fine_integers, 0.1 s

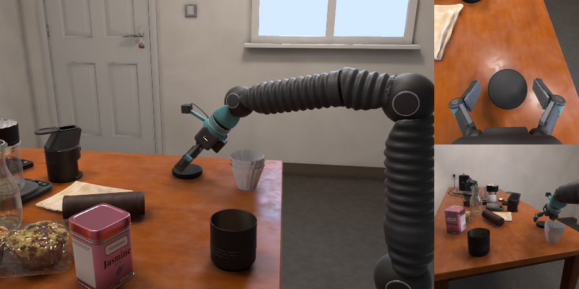R 606 -167 35, 65 -7 -76, -11 -99 0, 96. Camera 355 867 430, 15 -94 -31, -99 -15 0
60607,-16675,3503,29086,-1673,10752,9600

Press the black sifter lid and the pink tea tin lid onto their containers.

60551,-16696,1780,29083,-1674,10751,9600
